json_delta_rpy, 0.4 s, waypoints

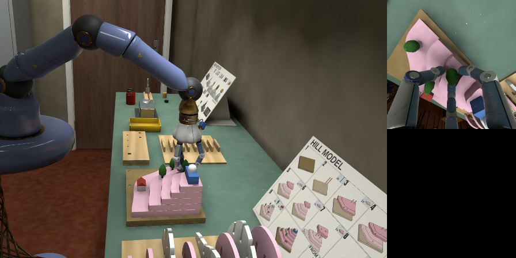R 602 -188 110, 1 -4 -100, 26 -97 4, 32, tips 0 -24 146, 21 13 146, -21 12 146. Base. Camera 389 -1132 617, 22 90 -36, 98 -20 9

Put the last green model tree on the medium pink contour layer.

{"arm": {"position": {"x": -0.7, "y": 0.6, "z": 11.8}, "grip": 0.26, "thumb": {"thumb_x": 0.0, "thumb_y": -2.3, "thumb_z": 0.0}, "index": {"index_x": 1.5, "index_y": 1.0, "index_z": 0.0}, "middle": {"middle_x": -1.5, "middle_y": 0.9, "middle_z": 0.0}}}
